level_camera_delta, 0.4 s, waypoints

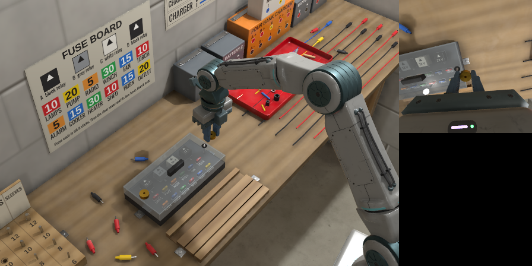R 47 1054 1007, 0 100 0, 75 0 67, 26. Base. Camera 1150, 1 72 69, 100 -1 0

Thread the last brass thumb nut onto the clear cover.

R481507490499472500474 B500500500
